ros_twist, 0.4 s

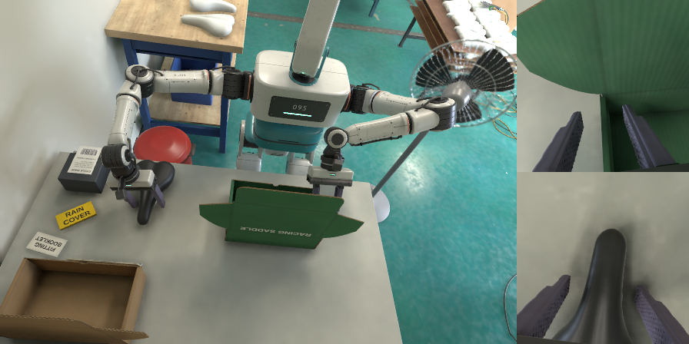R 446 -479 822, 0 17 -99, 1 -99 -17, 88. L 503 90 928, 65 2 -76, 4 -100 0, 55. Base. Camera 952 -205 1781, -58 8 -81, -3 99 12

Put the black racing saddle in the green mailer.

right_twist: {linear: {x: -0.001, y: 0.000, z: -0.003}, angular: {x: 0.00, y: 0.00, z: 0.00}}
right_gripper: {position: 0.064}
left_twist: {linear: {x: 0.000, y: 0.000, z: 0.000}, angular: {x: 0.00, y: 0.00, z: 0.00}}
left_gripper: {position: 0.055}
cmd_vel: {linear: {x: 0.000, y: 0.000}, angular: {z: 0.000}}
